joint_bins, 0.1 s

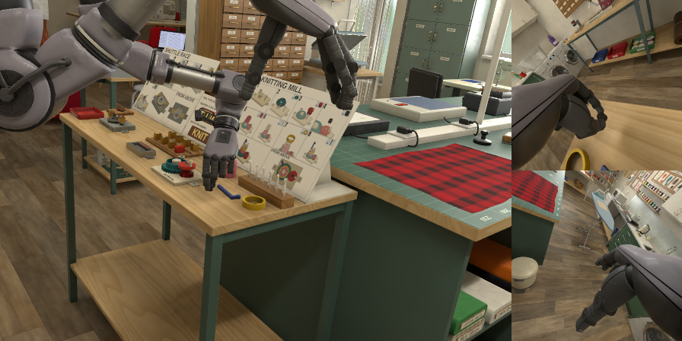R joints 5 3 135 3 -102 3, 429 -279 389, 1 0 -100, 100 0 1, 96, tips 15 -12 123, 26 105 124, 5 106 125, -16 106 122, -40 102 103. L joints 8 9 71 47 -92 -110, 363 236 59, -1 -5 -100, 24 97 -6, 3, tips 14 -33 124, 21 -57 125, 5 -45 63, -12 -43 56, -28 -39 52. Torso joints 742. Base. Camera 302 -865 496, 14 93 -33, 99 -12 9

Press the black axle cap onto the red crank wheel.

128 129 128 128 128 128 255 128 128 128 128 128 128 128 128 128 128 128 128 128 128 128 123 140 134 140 126 128 0 128 128 128 128 128 128 128 128 128 128 128 128 128 128 128 128 128 128 128
